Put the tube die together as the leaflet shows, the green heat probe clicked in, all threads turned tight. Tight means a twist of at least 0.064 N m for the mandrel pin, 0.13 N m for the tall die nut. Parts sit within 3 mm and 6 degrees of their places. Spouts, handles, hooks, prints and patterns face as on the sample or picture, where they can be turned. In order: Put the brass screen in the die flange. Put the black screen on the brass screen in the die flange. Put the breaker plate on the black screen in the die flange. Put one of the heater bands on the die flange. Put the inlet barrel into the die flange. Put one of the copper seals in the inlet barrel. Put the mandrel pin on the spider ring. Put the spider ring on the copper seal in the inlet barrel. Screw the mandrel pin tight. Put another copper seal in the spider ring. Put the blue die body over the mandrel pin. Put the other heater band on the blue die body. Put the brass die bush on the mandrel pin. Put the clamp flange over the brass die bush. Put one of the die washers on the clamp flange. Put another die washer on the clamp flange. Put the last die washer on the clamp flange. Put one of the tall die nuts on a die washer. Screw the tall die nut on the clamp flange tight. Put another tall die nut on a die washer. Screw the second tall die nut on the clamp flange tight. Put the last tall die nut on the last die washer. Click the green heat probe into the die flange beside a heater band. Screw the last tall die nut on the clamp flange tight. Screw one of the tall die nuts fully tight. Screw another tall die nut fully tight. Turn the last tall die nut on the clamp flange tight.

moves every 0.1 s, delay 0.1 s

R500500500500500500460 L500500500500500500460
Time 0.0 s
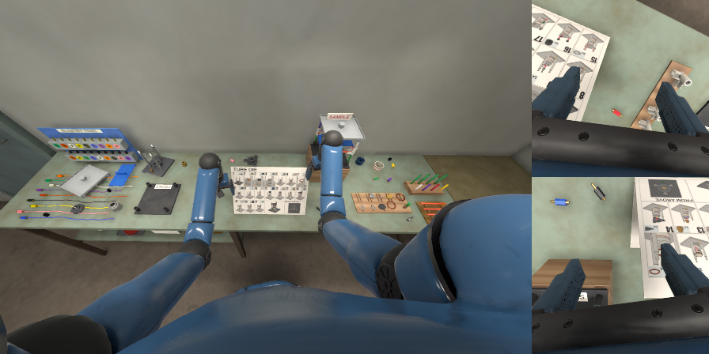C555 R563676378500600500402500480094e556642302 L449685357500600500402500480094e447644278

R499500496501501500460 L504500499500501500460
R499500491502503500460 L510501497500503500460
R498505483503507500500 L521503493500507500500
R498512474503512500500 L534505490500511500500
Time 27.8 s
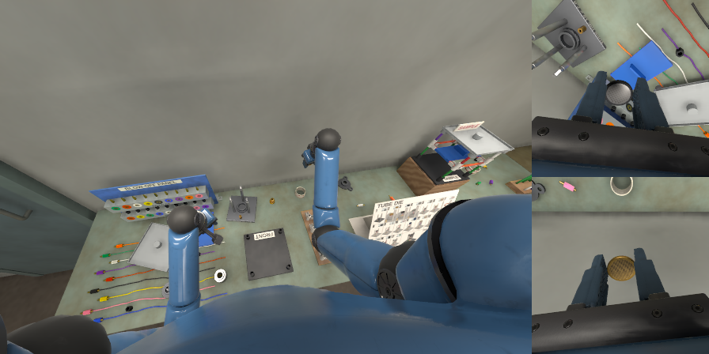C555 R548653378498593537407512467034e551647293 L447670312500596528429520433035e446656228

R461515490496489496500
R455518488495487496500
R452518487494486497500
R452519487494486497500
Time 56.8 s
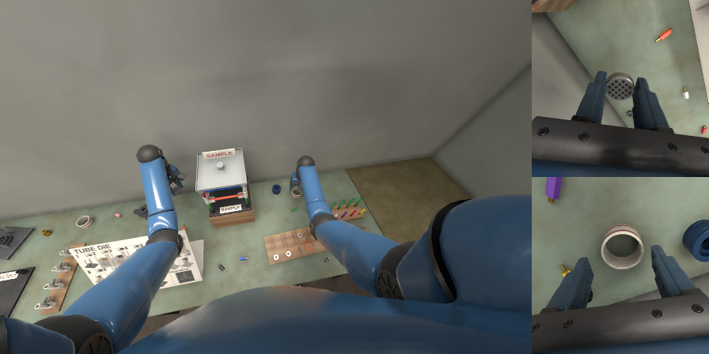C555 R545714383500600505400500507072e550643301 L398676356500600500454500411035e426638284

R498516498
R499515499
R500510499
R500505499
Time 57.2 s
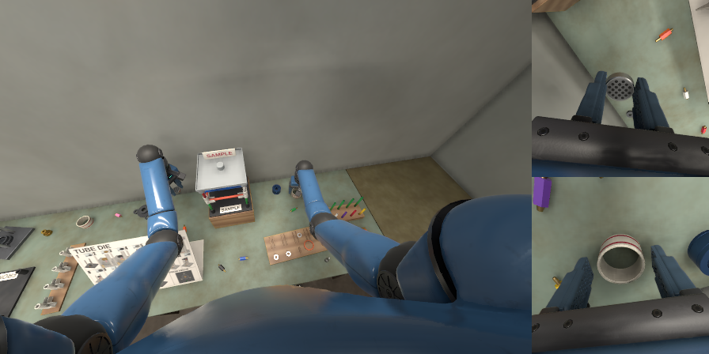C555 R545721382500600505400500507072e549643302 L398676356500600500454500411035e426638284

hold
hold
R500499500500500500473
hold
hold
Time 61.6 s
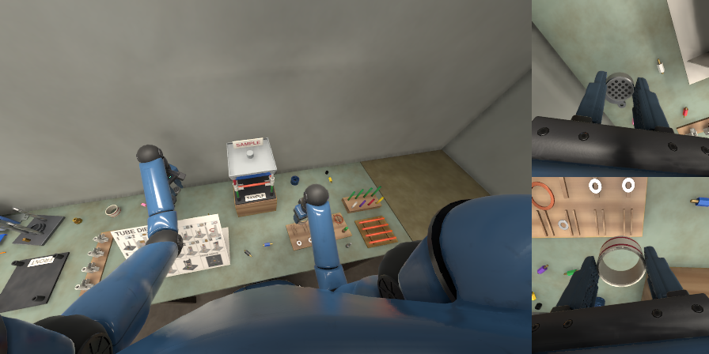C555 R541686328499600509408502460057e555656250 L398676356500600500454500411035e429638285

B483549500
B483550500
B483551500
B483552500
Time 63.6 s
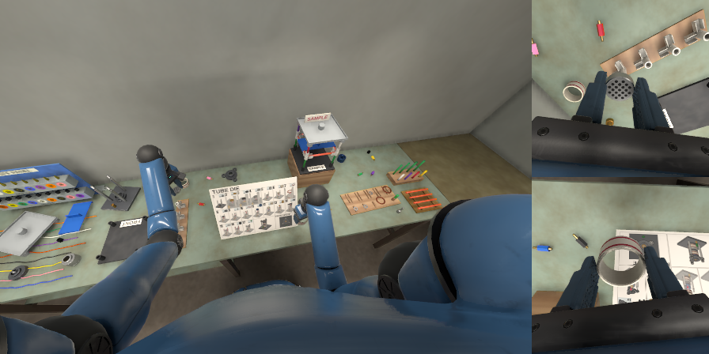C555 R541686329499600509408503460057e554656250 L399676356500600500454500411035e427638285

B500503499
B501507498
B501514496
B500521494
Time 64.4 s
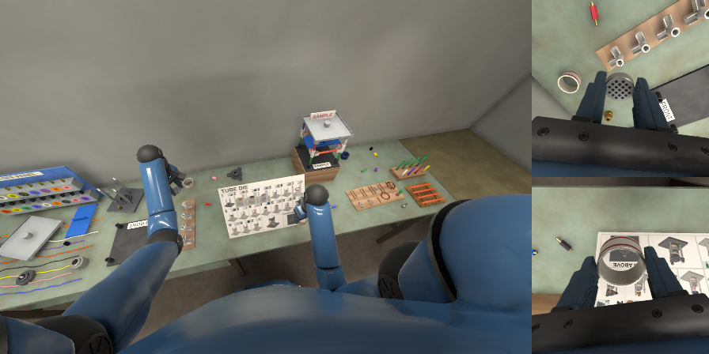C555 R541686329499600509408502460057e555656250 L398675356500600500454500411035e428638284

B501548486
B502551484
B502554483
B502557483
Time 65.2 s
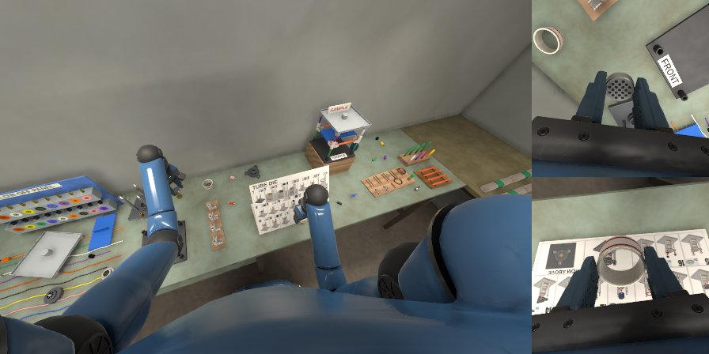C555 R541686329499600509408502460057e556656250 L398675356500600500454500411035e429638284

B502558482
B502556483
B502554484
B502551485
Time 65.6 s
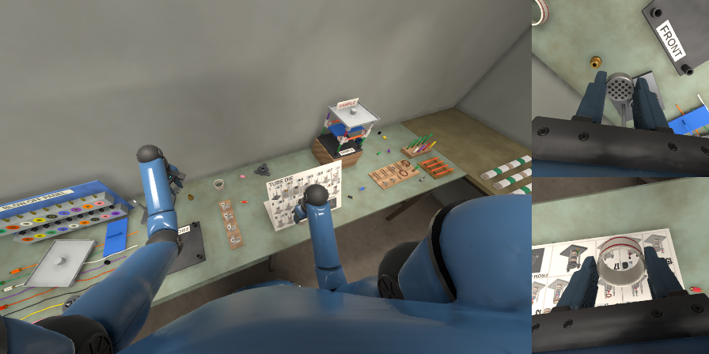C555 R541686328499600509408503460057e556656250 L399676356500600500454500411035e429638284

B502548485
B502543487
B501537489
B501532491
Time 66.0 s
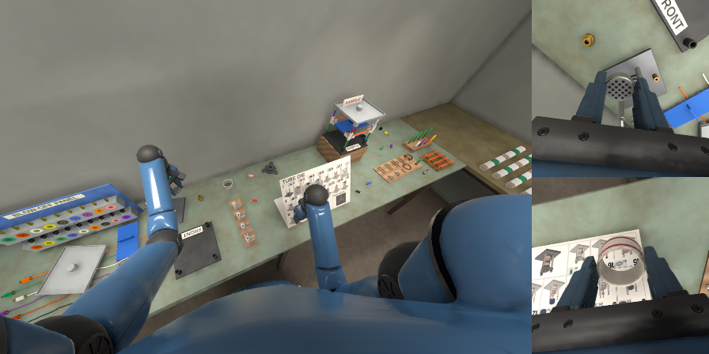C555 R541686329499600509408503460057e556656250 L399676356500600500454500411035e429638284

B501526492
B501520494
B500513496
B500506498
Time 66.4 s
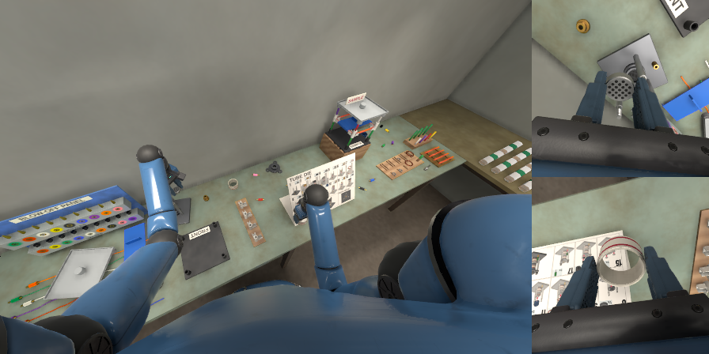C555 R541686329499600509408503460057e554656250 L399676356500600500454500411035e428638284

hold
hold
L497498499500499501500
L490499497501498501500
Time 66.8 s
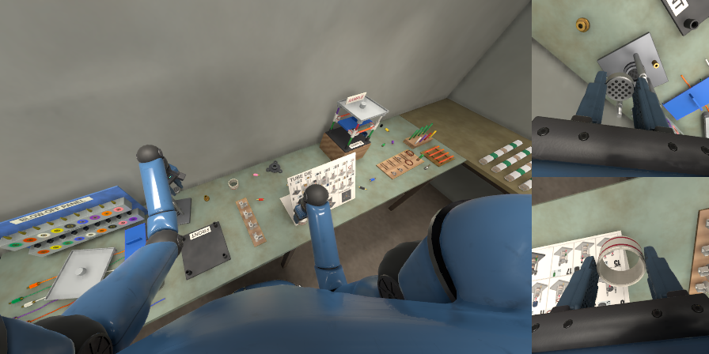C555 R541686328499600509408502460057e552656249 L398675356500600500455500411035e426638284

L479503495501495501500
L471508493501493502500
L469510492501493502500
L472510493501493502500
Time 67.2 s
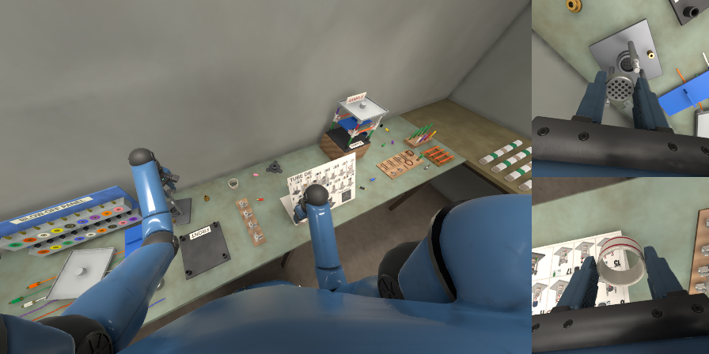C555 R541686328499600509408503460057e553656249 L389678354498600501462500408035e424638283

L480508495500495502500
L488504497500497502500
L494501498
hold
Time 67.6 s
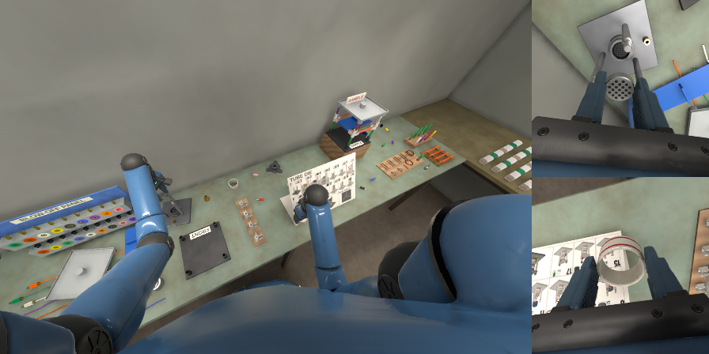C555 R541686328499600509408502460057e553656249 L381681351495600501468500405035e420638281

L500500500
hold
L500500500
L499505500
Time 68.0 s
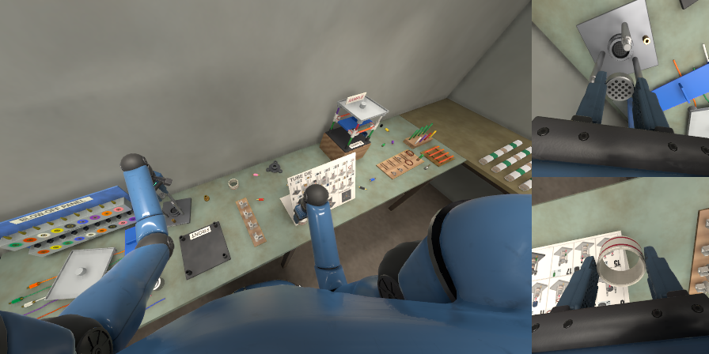C555 R541686328499600509408503460057e553656249 L381681351495600501468500405035e420638281

L499513499
L499525499
L500535499
L500541500
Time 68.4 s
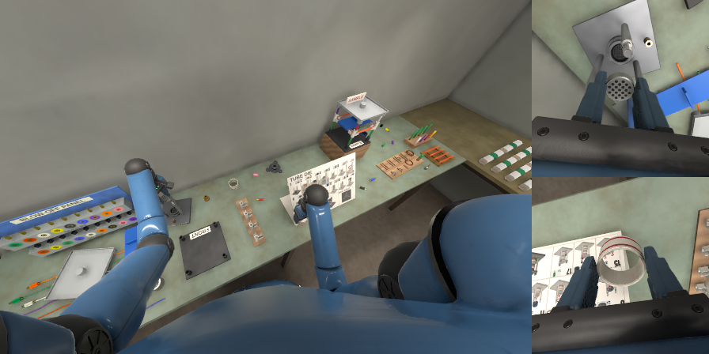C555 R541686328499600509408502460057e553656249 L380689351495600501468500405035e420638281

L500542500
L500541500
L500538499
L500529500
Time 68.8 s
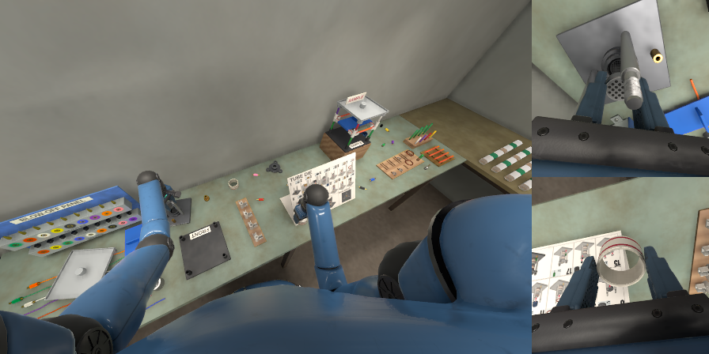C555 R541686328499600509408502460057e553656249 L380708351495600501468499405035e420638281

L500520500
L500513500
L501509499
L500504500
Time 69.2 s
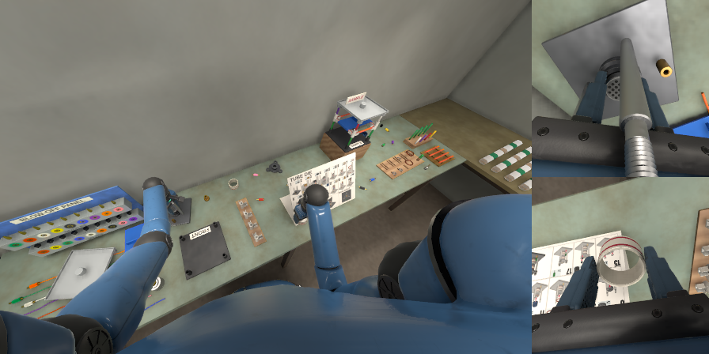C555 R541686328499600509408502460057e553656249 L380717351495600501468500405035e420636283

L500501500
hold
hold
L500500500500500500510
L500500500500500500506
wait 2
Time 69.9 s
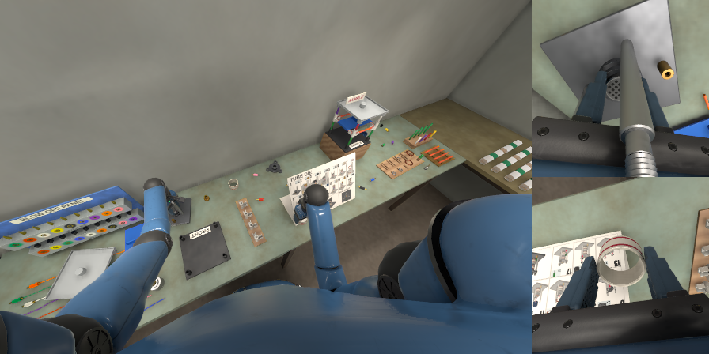C555 R541686328499600509408502460057e553656249 L380718351495600501468500405035e419636283

hold
hold
L500495499
L500488499
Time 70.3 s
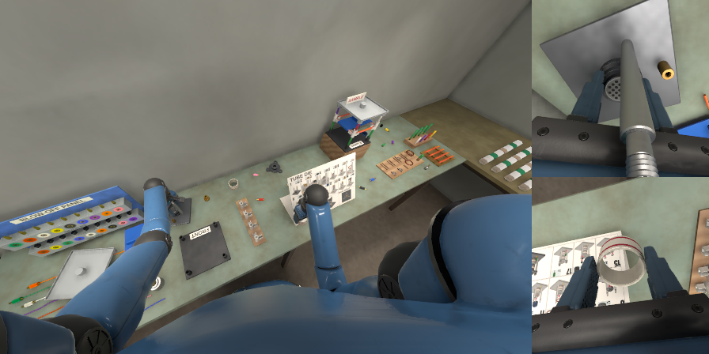C555 R541686328499600509408502460057e553656249 L380718351495600501468500405041e419636283

L500477500
L501463500
L501453500
L500447499
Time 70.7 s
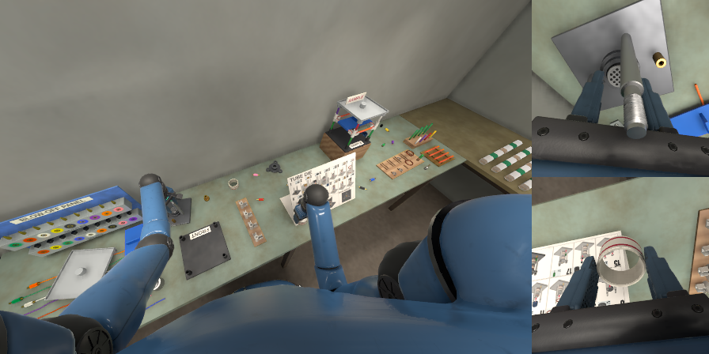C555 R541686328499600509408502460057e553656249 L380707351495600502468500405041e421638281

L500447496500498500524
L500450492501496500500
L500461479502490500500
L500476461503482500500
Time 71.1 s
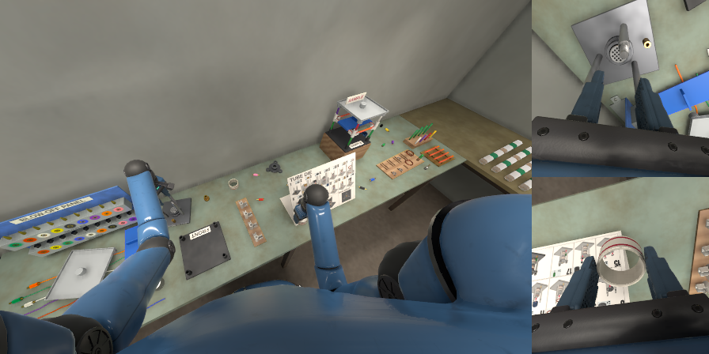C555 R541686328499600509408502460057e553656249 L380685350495600503471501404041e421639279

L501490449504476500500
L502500445503475499500
L502509445502476499500
L502517447500476499500
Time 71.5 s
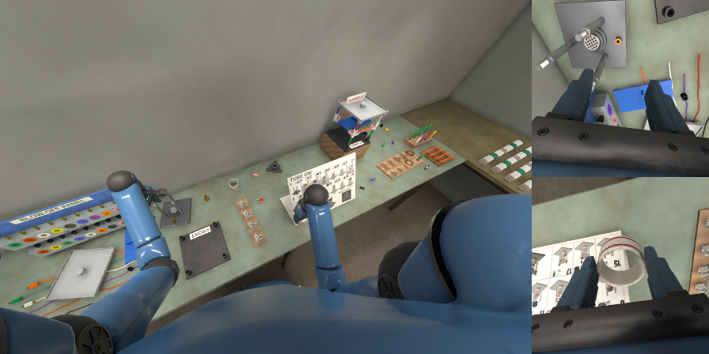C555 R541686329499600509408502460057e553656249 L381678330493600506502507400065e426648264

L502523448499477499500
L502526450498478499500
L503527451498479498500
L503527451497479498500
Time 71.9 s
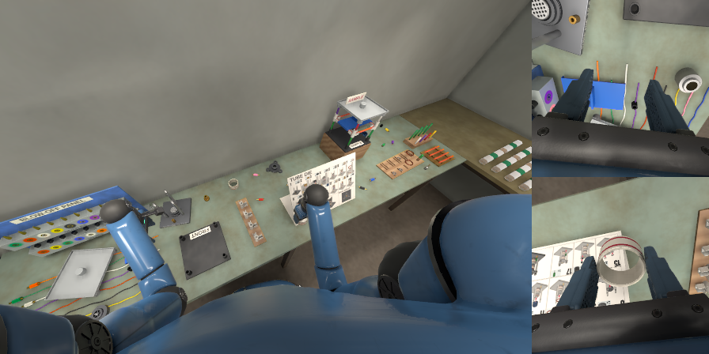C555 R541686328499600509408502460057e553656249 L382688307493600504536506407065e435654247

L503527451497478499500
L503528451497478500500
L502527453497479500500
L502525455497480500500
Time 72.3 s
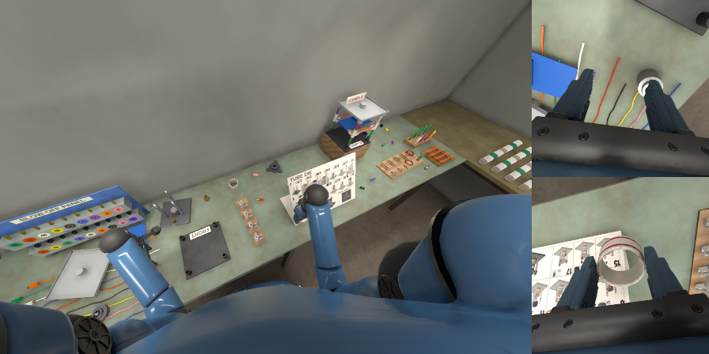C555 R541686329499600509408502460057e553656249 L384700286495600498565502424065e445656234

L503521464498484500500
L502514476499489501500
L501507487499494501500
L500503495499498500500
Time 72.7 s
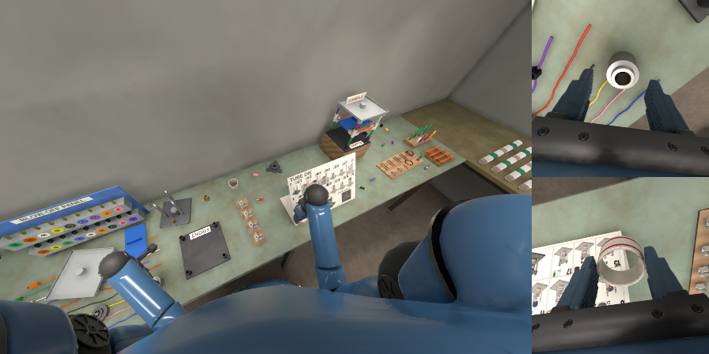C555 R541686329499600509408502460057e553656249 L385709270496600494581500442065e453656228

hold
hold
hold
L500504499
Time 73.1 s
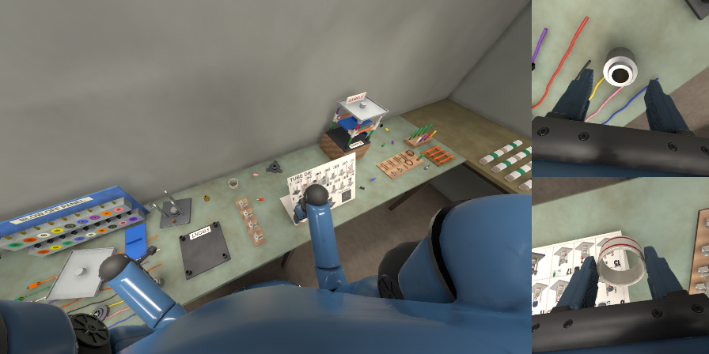C555 R541686328499600509408502460057e553656249 L385710269496600494583500444065e453656228

L500510499
L500515500
L500518500
L500519500
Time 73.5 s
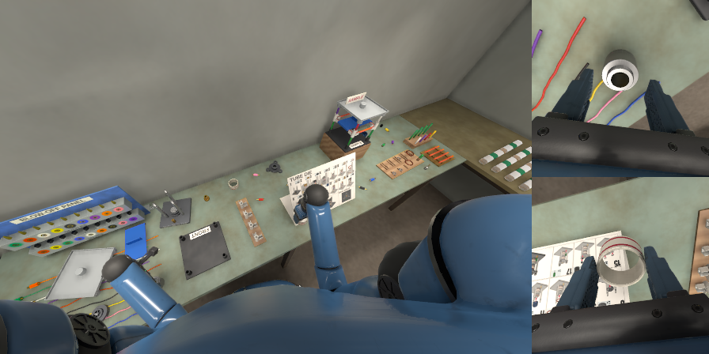C555 R541686329499600509408502460057e553656249 L385714269496600493582500443065e453656228

L500518500
L500515500
L500511500
L500505500
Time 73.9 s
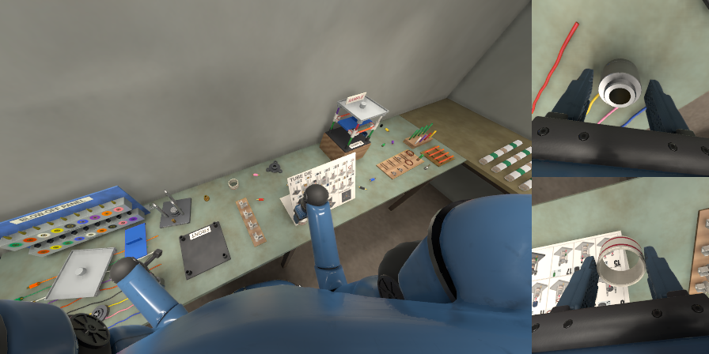C555 R541686328499600509408502460057e553656249 L385722268496600493582500443065e453656228

hold
hold
L500500500500500500473
hold
hold
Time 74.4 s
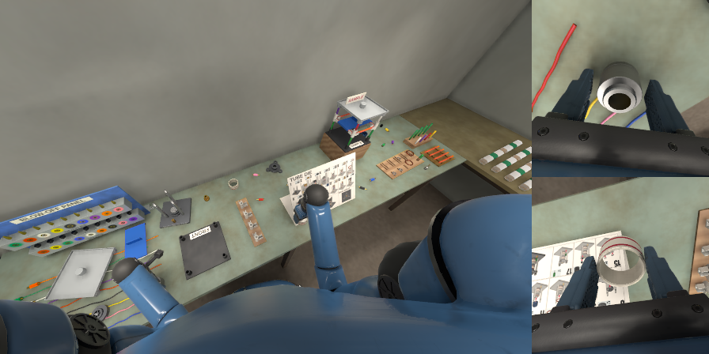C555 R541686328499600509408502460057e553656249 L385723269496600493582500443065e453656228

hold
hold
hold
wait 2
L500492500
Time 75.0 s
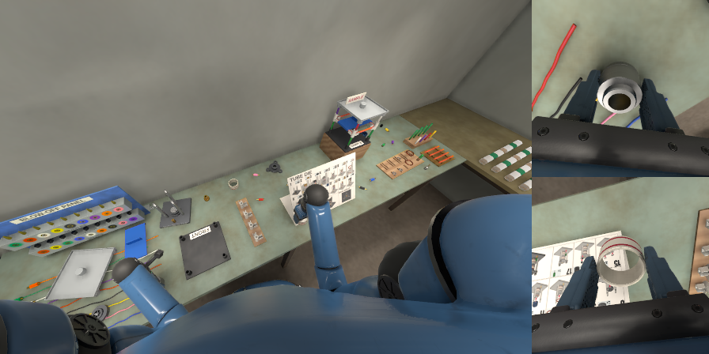C555 R541686328499600509408502460057e553656249 L385723269496600493582500443050e453656228

L500484501500501500500
L499473508500505500500
L499464518501509501500
L498463528502514501500
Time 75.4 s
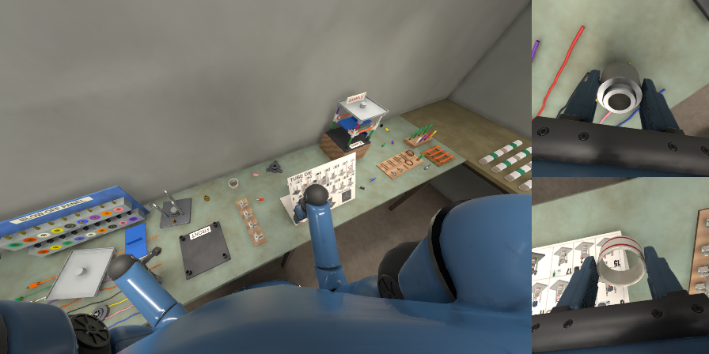C555 R541686328499600509408503460057e553656249 L384715271495600494579500439050e453656228

L498467535502518500500
L497469540501519501500
L497469542502519501500
L497470542502519501500
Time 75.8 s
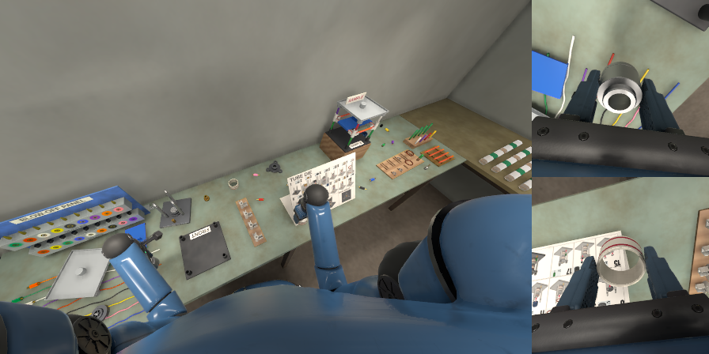C555 R541686328499600509408503460057e553656249 L383701287493600498561503420050e446656233

L497470542502519502500
L498470543502519502500
L498470544502518502500
L497471545501518502500
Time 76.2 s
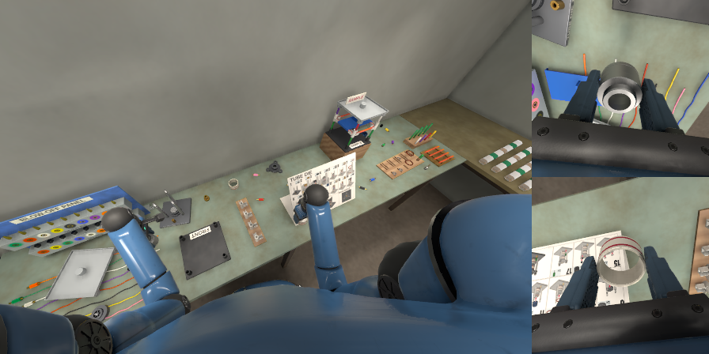C555 R541686328499600509408503460057e553656249 L382688306490599503535506407050e437655244

L497472545501519502500
L497474545501519502500
L498477544500519502500
L499485543499519501500
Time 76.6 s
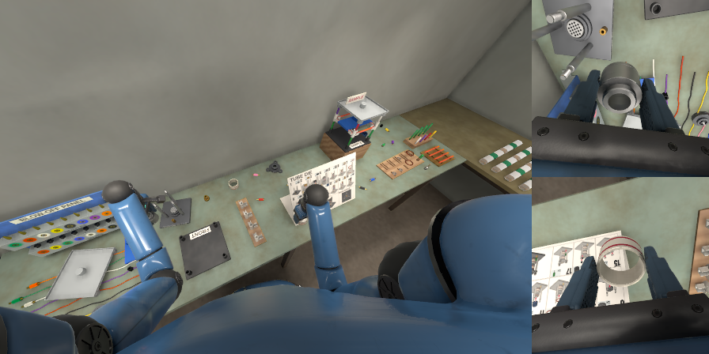C555 R541686328499600509408503460057e553656249 L380677326489599507507507400050e429651259

L500493542497518500500
L500502541496518499500
L500507538496517499500
L500508528497513499500
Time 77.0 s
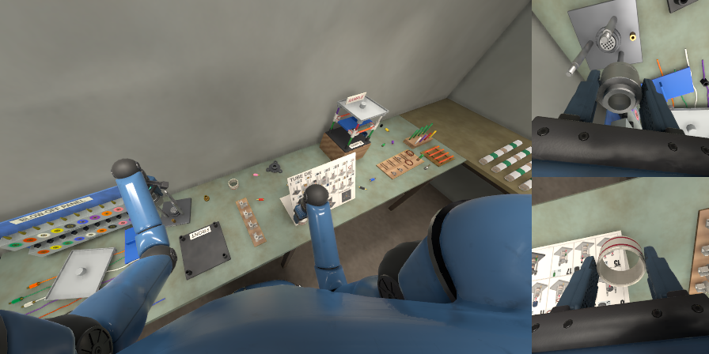C555 R541686328499600509408503460057e553656249 L380676344491600504479502402050e423643274

L499505518498508499500
L500501507
L501498501500501500500
L500498499
